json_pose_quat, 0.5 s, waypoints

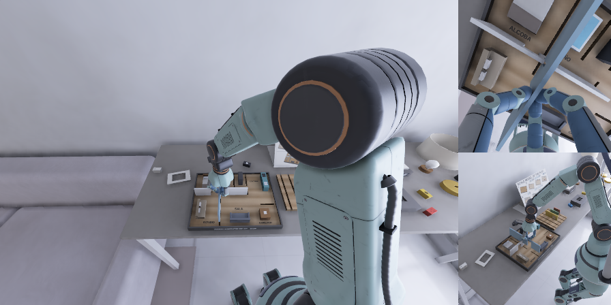R 402 86 119, 5 4 -100, -34 -94 -6, 2, tips 0 -12 146, 4 5 146, -7 5 144. Base. Camera 50 181 692, 67 -26 -69, -36 -93 0
{"arm": {"position": [0.402, 0.086, 0.119], "rotation": [0.024, -0.985, 0.171, -0.022], "gripper": 0.002, "thumb": [0.000, -0.012, 0.146], "index": [0.004, 0.005, 0.146], "middle": [-0.007, 0.005, 0.144]}, "base": [0.000, 0.000, 0.000]}

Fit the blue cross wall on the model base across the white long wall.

{"arm": {"position": [0.402, 0.086, 0.106], "gripper": 0.001, "thumb": [0.000, 0.003, 0.138], "index": [-0.011, -0.007, 0.134], "middle": [0.009, -0.005, 0.133]}}
